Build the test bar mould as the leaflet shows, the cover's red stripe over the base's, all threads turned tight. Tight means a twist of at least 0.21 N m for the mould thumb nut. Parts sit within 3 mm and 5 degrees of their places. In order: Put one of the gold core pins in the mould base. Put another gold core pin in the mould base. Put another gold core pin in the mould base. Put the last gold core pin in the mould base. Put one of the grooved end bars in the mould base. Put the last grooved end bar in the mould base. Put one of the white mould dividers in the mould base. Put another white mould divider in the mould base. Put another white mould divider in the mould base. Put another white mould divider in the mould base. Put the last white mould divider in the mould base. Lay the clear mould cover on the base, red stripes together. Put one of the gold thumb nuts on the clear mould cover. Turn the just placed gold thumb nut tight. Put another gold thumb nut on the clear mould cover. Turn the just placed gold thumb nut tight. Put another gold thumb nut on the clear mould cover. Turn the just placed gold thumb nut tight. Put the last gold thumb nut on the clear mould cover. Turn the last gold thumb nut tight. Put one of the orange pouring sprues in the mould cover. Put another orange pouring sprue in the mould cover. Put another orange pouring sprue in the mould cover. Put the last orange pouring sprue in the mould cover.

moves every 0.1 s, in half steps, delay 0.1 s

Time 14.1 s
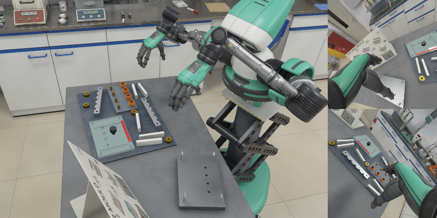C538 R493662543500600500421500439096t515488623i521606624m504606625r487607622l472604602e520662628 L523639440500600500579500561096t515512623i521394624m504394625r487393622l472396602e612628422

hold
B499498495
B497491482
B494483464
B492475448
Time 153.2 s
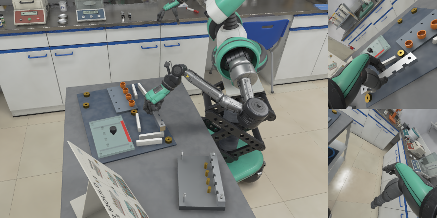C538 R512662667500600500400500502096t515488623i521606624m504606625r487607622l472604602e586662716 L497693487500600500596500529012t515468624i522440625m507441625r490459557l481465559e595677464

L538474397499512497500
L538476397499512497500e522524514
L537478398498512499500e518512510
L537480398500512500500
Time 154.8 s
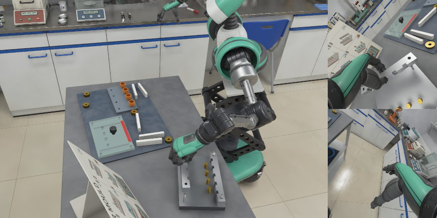C538 R512662667500600500400500502096t515488623i521606624m504606625r487607622l472604602e586662716 L522687412501600500600499498012t515468624i522440625m507441625r490459557l481465559e596675463

hold
hold
hold
L499500502498504499500
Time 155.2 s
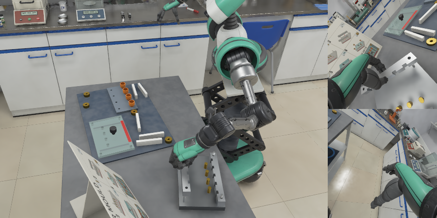C538 R512662667500600500400500502096t515488623i521606624m504606625r487607622l472604602e586662716 L522689412502600500600498498012t515468624i522440625m507441625r490459557l481465559e596676464

L499502502496506500500
L499504502496504500500
L501506503
L501508503
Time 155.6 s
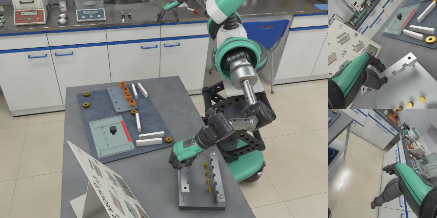C538 R512662667500600500400500502096t515488623i521606624m504606625r487607622l472604602e586662716 L522690412501600497600498496012t515468624i522440625m507441625r490459557l481465559e596677464

L500508500
L500506500
hold
hold
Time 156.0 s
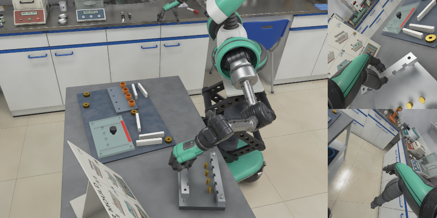C538 R512662667500600500400500502096t515488623i521606624m504606625r487607622l472604602e586662716 L522692412502600497600498496012t515468624i522440625m507441625r490459557l481465559e597677464

hold
L502506501
L502518501
L502526501
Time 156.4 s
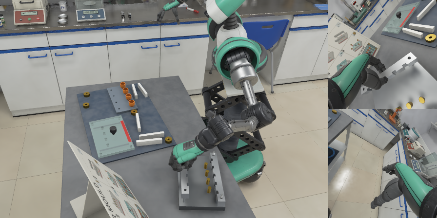C538 R512662667500600500400500502096t515488623i521606624m504606625r487607622l472604602e586662716 L522694412502600497600498496012t515468624i522440625m507441625r490459557l481465559e597678465

L500526500
L500526500
L500522500
L502516501
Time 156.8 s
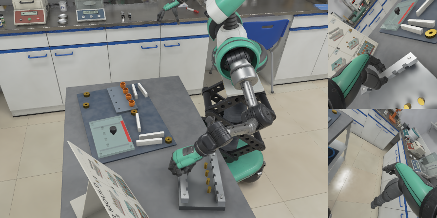C538 R512662667500600500400500502096t515488623i521606624m504606625r487607622l472604602e586662716 L522699411502600497600498496012t515468624i522440625m507441625r490459557l481465559e598681466

L502510501
L499504502
hold
hold
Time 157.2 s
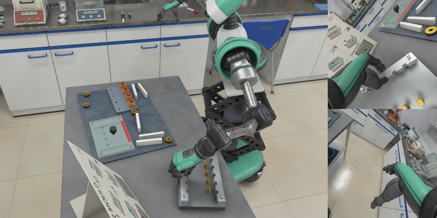C538 R512662667500600500400500502096t515488623i521606624m504606625r487607622l472604602e586662716 L522701412502600497600498496012t515468624i522440625m507441625r490459557l481465559e598681466

hold
L502498501t501483494i499508497m499509496l499500500
Lt501500500i500501500m500501500l500499500
Lt500501500i500499500m500499500l501500500
Lt500501500i500498500m500498500l501500500
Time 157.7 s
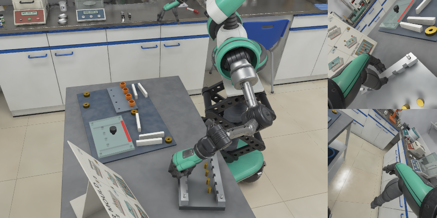C538 R512662667500600500400500502096t515488623i521606624m504606625r487607622l472604602e586662716 L522701412501600497600499496014t516469624i523440625m508440626r490459557l480465559e598682466

Lt500501500i500498500m500498500
Lt500502500i500497500m500497500
Lt500506500i500495500m500493500r500500503l500499500
Lt499506500i501496500m499494500r500501504
Lt499506500i501497500l500499500
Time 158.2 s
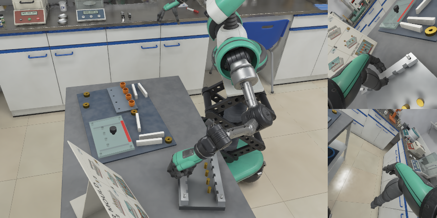C538 R512662667500600500400500502096t515488623i521606624m504606625r487607622l472604602e586662716 L522701412501600497600498496026t515474624i523434625m507433626r491459559l480464559e598681466

Lt500502500r500500505l500499500
Lt500499500l500499500
Lr499500504l500499500
Lt500498500l500499500
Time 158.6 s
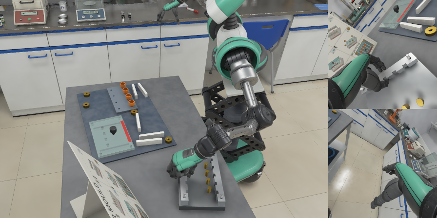C538 R512662667500600500400500502096t515488623i521606624m504606625r487607622l472604602e586662716 L522701412501600497600498496028t515475624i524433625m507432626r490460565l479463559e598681466

Ll500499500
Lr500500501l500499500
L500498500l500499500
L500486500
L499474502l500499501
L495464511
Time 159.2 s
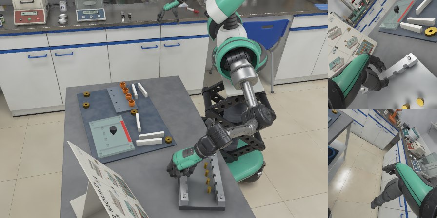C538 R512662667500600500400500502096t515488623i521606624m504606625r487607622l472604602e586662716 L522699412501600497600498496027t515474624i524433625m507432626r490460566l479462559e598681466

L490464524
L479468550500498500500
L470476576502494501500
L464484593502494501500e517518512
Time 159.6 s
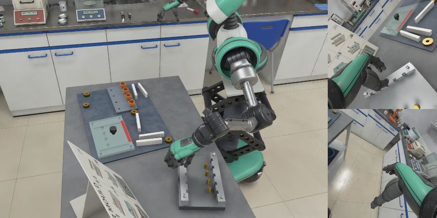C538 R512662667500600500400500502096t515488623i521606624m504606625r487607622l472604602e586662716 L518693421501600497600499497027t515474624i524433625m507432626r490460566l479461560e599682466

L462488599502494501500
L460492603502494501500
L459494602502494501500
L459494602502494501500
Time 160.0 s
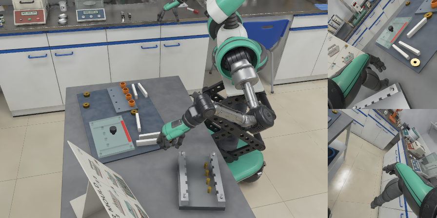C538 R513662667500600500400500502096t515488623i521606624m504606625r487607622l472604602e586662716 L511691442501600497600499502027t515474624i524433625m507432626r490460566l479461560e601685468

L459494602502494501500
L459496602502494501500
L459496602502496501500e488480488
L459498602502494501500
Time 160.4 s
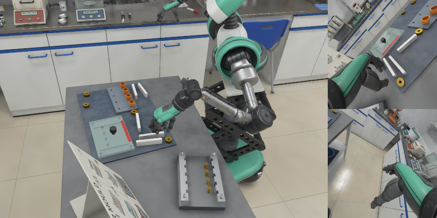C538 R512662667500600500400500502096t515488623i521606624m504606625r487607622l472604602e586662716 L503690462501600498600499506027t515474624i524433625m507432626r490460566l479461560e599683467

L459500602502494501500
L459498602502494501500
L459498602502494501500
L460500603500494500500
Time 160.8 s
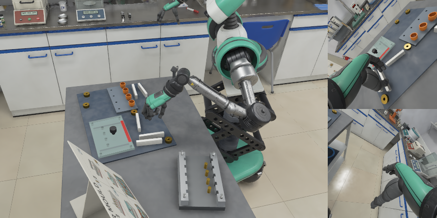C538 R512662667500600500400500502096t515488623i521606624m504606625r487607622l472604602e586662716 L496690481501600498599499510027t515474624i524433625m507432626r490460566l479461560e595678464

L459500602502494501500
L459500602501494503500
L459500602501494503500
L459502602502494501500
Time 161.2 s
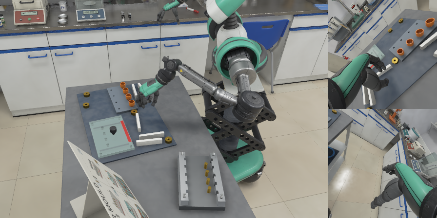C538 R512662667500600500400500502096t515488623i521606624m504606625r487607622l472604602e586662716 L487690504501600498599500515027t515474624i524433625m507432626r490460566l479461560e581655460

L459502602502494501500e412362528
L459504602502494501500
L458506604502494501500
L456504603501494503500
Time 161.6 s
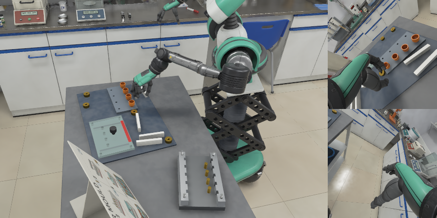C538 R512662667500600500400500502096t515488623i521606624m504606625r487607622l472604602e586662716 L479692524501600498598499519027t515474624i524433625m507432626r490460566l479461560e562629469

L458506604503494503500
L459508602
L460512598502496501500e417478577
L466514585502496501500e428502563
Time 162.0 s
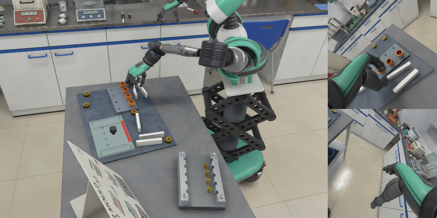C538 R512662667500600500400500502096t515488623i521606624m504606625r487607622l472604602e586662716 L472693542500600499598500522027t515474624i524433625m507432626r490460566l479461560e548620481

L473518567502496501500e441526540
L483522539e460538518
L492528518
L498518506
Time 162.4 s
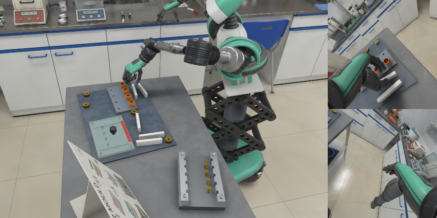C538 R512662667500600500400500502096t515488623i521606624m504606625r487607622l472604602e586662716 L468698555501600499597500524027t515474624i524433625m507432626r490460566l479461560e536623491

hold
hold
hold
L501500498
hold
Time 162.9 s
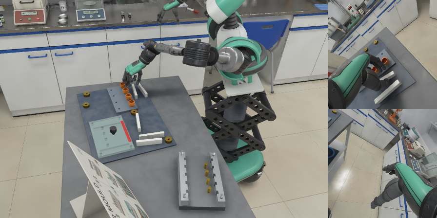C538 R512662667500600500400500502096t515488623i521606624m504606625r487607622l472604602e586662716 L467699555500600499597500524027t515474624i524433625m507432626r490460566l479461560e535625491

hold
L501500498
hold
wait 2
L502510501500498500500t500496500i500504500m500505499
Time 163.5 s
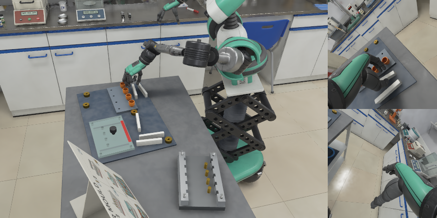C538 R512662667500600500400500502096t515488623i521606624m504606625r487607622l472604602e586662716 L467700555500600499597500524027t515474624i524433625m507432626r490460566l479461560e535625491

L502522501
L502526501t500496500i500504500m500504500
L500522500i500501500m500501500
L503516499t501490497i499505498m499505498r500500498l500499498
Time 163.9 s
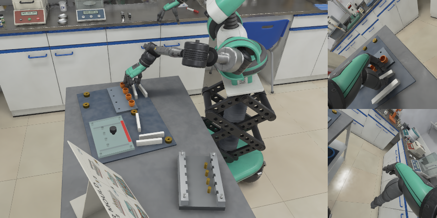C538 R512662667500600500400500502096t515488623i521606624m504606625r487607622l472604602e586662716 L468704555500600499597500525018t515470624i524437625m507437625r490460566l479461560e534626492

L501510498t500499500i500501500m500501500r501500500l501500500
L500504500t500494498i500503499m500503499r500500499l500500499
Lt500493498i500504499m500504499r500500497l500500497
Lt500503501i500498501m500498501r500500501l500500501
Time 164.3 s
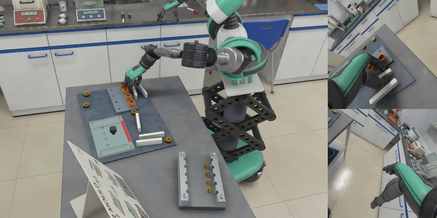C538 R512662667500600500400500502096t515488623i521606624m504606625r487607622l472604602e586662716 L468705555500600499597500525009t515464622i523440624m506440624r490460564l479461558e533627492

Lt500506502r500500502l500500502
Lt500506502i500497501m500496501l500500502
Lt500503501m500499500
Lt499500500
Lt500499500
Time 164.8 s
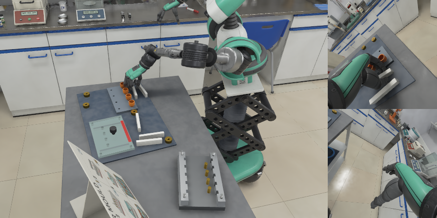C538 R512662667500600500400500502096t515488623i521606624m504606625r487607622l472604602e586662716 L468705555500600499597500525017t515469625i523437625m506437625r490460566l478461560e533627492

hold
Li500501500
hold
hold
L499500502
L497500501500498500500
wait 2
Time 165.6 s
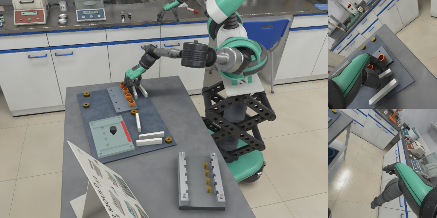C538 R512662667500600500400500502096t515488623i521606624m504606625r487607622l472604602e586662716 L467706555500600499597500526017t515469625i523438625m506437625r490460566l478461560e533627492

hold
Lt500494500i500505500m500505500
hold
Lt500494500i500506500m500505500
Lt500499500i500501500
Lt501486495i499507497m500505497r500500499l501500499
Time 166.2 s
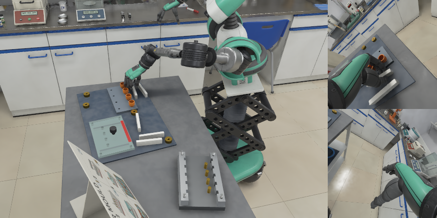C538 R512662667500600500400500502096t515488623i521606624m504606625r487607622l472604602e586662716 L467705555500600499597500526009t515466625i524442626m506441626r490460566l478461560e533627492

Lt503473488i498513494m499511494r500500497l501500497
Lt504465482i497517492m499515491
Lr500500497l501500497
Lt504467484i496517493m498516492r500500497
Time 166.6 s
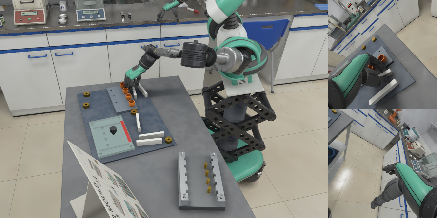C538 R512662667500600500400500502096t515488623i521606624m504606625r487607622l472604602e586662716 L467706555500600499597500526006t515463624i525443625m508441625r490460563l479461556e533627492

Lr500500497l500500498
Lt505468484r500500497l500500498
hold
Lr500499497l500499498
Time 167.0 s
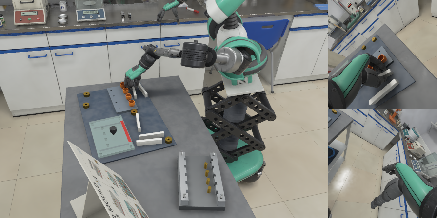C538 R512662667500600500400500502096t515488623i521606624m504606625r487607622l472604602e586662716 L467706555500600499597500526006t514463624i525443625m504442625r490460560l479461554e533627492

Ll502502503
Ll502502503
hold
Ll502502503
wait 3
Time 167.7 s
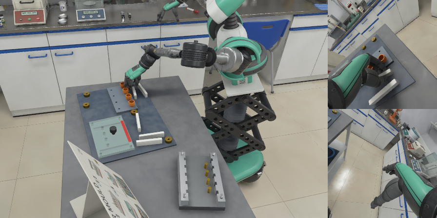C538 R512662667500600500400500502096t515488623i521606624m504606625r487607622l472604602e586662716 L467706555500600499597500526006t514463624i525443625m504442625r491459558l481464558e533627492

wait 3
L500486500
L501472498
L502456496499498502500
L507450488500496500500
L521452461500488500500
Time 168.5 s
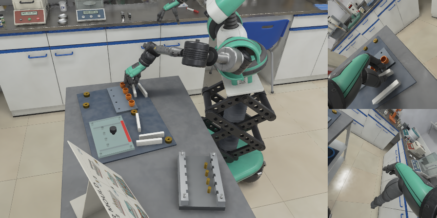C538 R512662667500600500400500502096t515488623i521606624m504606625r487607622l472604602e586662716 L467700554499600499596501527006t514463624i525443625m504442625r491459558l481464558e535624491

L534460430500480500500
L545470410500474500500e559510438
L548474403500472500500
L551478402498470499500
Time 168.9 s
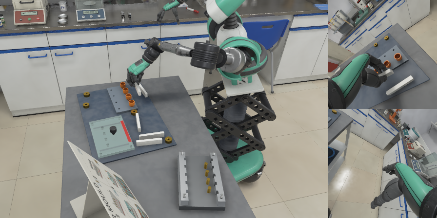C538 R512662667500600500400500502096t515488623i521606624m504606625r487607622l472604602e586662716 L474692540499600500592501540006t514463624i525443625m504442625r491459558l481464558e547625479

L551480400498470499500
L551484400498470499500
L552484398498468499500
L552486398498468499500
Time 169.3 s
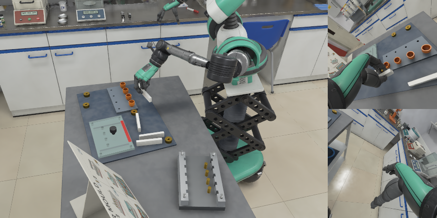C538 R512662667500600500400500502096t515488623i521606624m504606625r487607622l472604602e586662716 L484688520499600499581502558006t514463624i525443625m504442625r491459558l481464558e562632468

L551488400498470499500
L551490400498470499500
L554490399498470499500
L554490399497468501500
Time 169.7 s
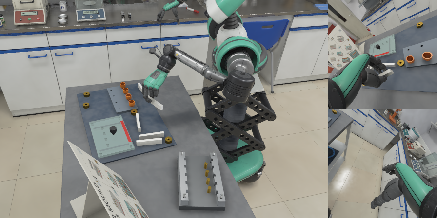C538 R512662667500600500400500502096t515488623i521606624m504606625r487607622l472604602e586662716 L494686500498600499567502574006t514463624i525443625m504442625r491459558l481464558e577648461

L556492400498468499500
L556494400496468498500e555584504
L556494400496470498500e553572509
L556496400496470498500e549560512
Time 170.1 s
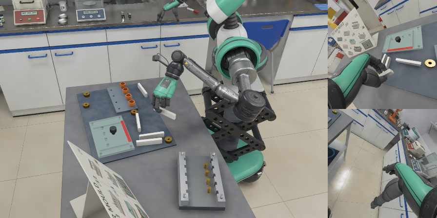C538 R512662667500600500400500502096t515488623i521606624m504606625r487607622l472604602e586662716 L503684482498600499552502585006t514463624i525443625m504442625r491459558l481464558e586663460

L558498401498468499500e546556515
L557500403498468499500e543546516
L558500401498468499500e541530515
L558502401496470498500e539524515
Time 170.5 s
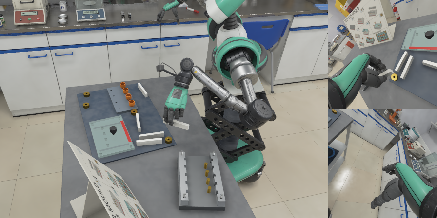C538 R512662667500600500400500502096t515488623i521606624m504606625r487607622l472604602e586662716 L515684460498600498531503595006t514463624i525443625m504442625r491459558l481464558e598676464

L558506401496470498500e535524515
L557512403496470498500e530522515
L555518408498470499500e529520514
L546524422497474501500e527514514
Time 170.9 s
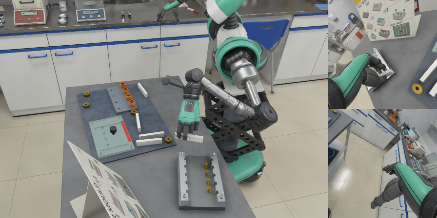C538 R512662667500600500400500502096t515488623i521606624m504606625r487607622l472604602e586662716 L526685441499600497511503599006t514463624i525443625m504442625r491459558l481464558e604681467

L536532441497480501500
L521534466
L509534484498496499500
L502520494
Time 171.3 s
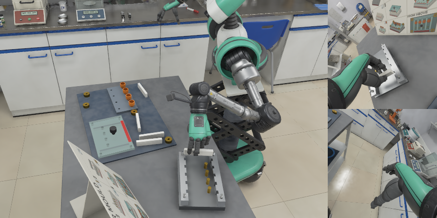C538 R513662667500600500400500502096t515488623i521606624m504606625r487607622l472604602e586662716 L532692430499600496500504600006t514463624i525443625m504442625r491459558l481464558e608683469

L501508498
L500500500498500499500
hold
hold
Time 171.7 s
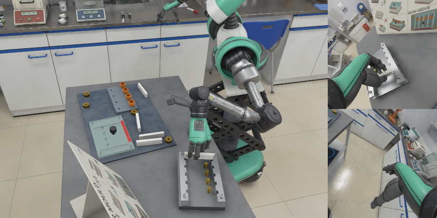C538 R512662667500600500400500502096t515488623i521606624m504606625r487607622l472604602e586662716 L532694430499600495499505600006t514463624i525443625m504442625r491459558l481464558e609684470

L500500500
L502504501
L502506501
L499506502
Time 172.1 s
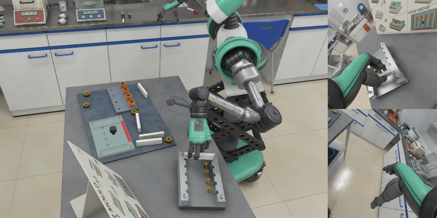C538 R512662667500600500400500502096t515488623i521606624m504606625r487607622l472604602e586662716 L532694430499600495499505600006t514463624i525443625m504442625r491459558l481464558e609684470

L499508502
L500510500
L500508500
hold
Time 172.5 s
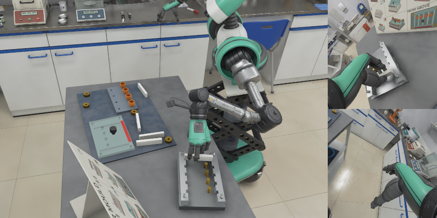C538 R512662667500600500400500502096t515488623i521606624m504606625r487607622l472604602e586662716 L532696430499600495499505600006t514463624i525443625m504442625r491459558l481464558e609685470

hold
hold
hold
L500508500
L500516500500502500500
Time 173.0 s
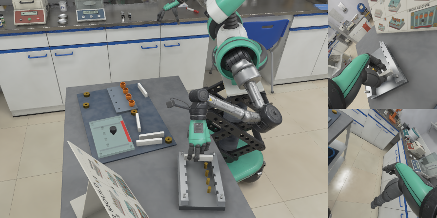C538 R512662667500600500400500502096t515488623i521606624m504606625r487607622l472604602e586662716 L532697430499600495499505600006t514463624i525443625m504442625r491459558l481464558e610685470

L502520501
L502518501
L500514500
L500510500
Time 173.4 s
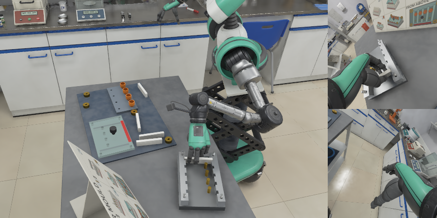C538 R512662667500600500400500502096t515488623i521606624m504606625r487607622l472604602e586662716 L532700430499600495500505600006t515463624i525442625m504442625r491459558l481464558e611686471

hold
hold
hold
Lt502483494i498509497m500508497l500500501
Lt500499500i500501500m500501500l500499500
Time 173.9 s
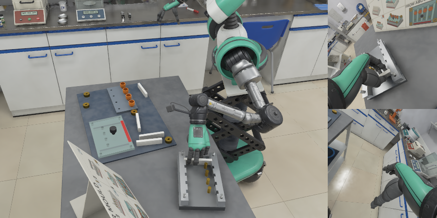C538 R512662667500600500400500502096t515488623i521606624m504606625r487607622l472604602e586662716 L532701430499600495500505600006t514463624i525442625m504442625r491459558l481465558e611686472

Lt500501500i500499500m500499500l501500500
Lt500501500i500499500m500499500l501500500
Lt500501499i500498499m500498499
Lt500502499i500498499m500498499
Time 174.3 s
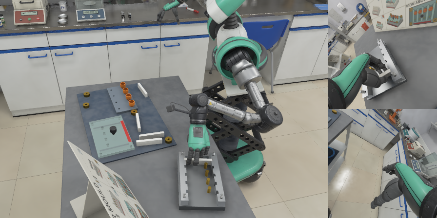C538 R512662667500600500400500502096t515488623i521606624m504606625r487607622l472604602e586662716 L532701430499600495500505600011t514466625i525440626m504440626r491459557l481464558e611686472

Lt500505500i499496500m501495500r500500502l499499500
Lm501496500r500502503
Lt501503500m502499500r500501506
Ll500499500
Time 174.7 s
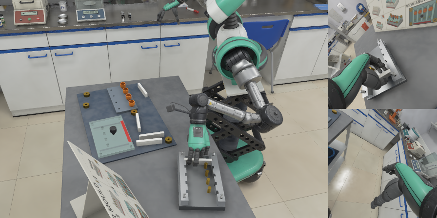C538 R512662667500600500400500502096t515488623i521606624m504606625r487607622l472604602e586662716 L532701430499600495500505600019t514470624i524436626m505435625r491461561l479464558e611686472

hold
Lr499500502l500499500
Ll500499500
Lr500500502
Ll500499501
L500498500t500502501i500498500m500498501
L500486500l500499501
